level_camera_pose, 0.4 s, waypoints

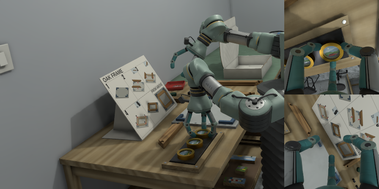R 118 364 1489, -69 72 -8, -15 -4 99, 66, tips 0 -41 147, 35 20 147, -35 20 147. L 153 546 1236, 0 100 -1, 33 1 94, 52, tips 0 33 146, 28 -20 146, -32 -14 146. Base. Camera 571, -4 29 96, 99 14 0
R530591622431572492485496599066t500500500i500500500m500500500 L538636559500600499533501594052t500500500i500500500m500500500 B500500500

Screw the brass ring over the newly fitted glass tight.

R530591622431572492485496599065i500501500 L538636559500600499531501595044t500501500i502501500m500498500
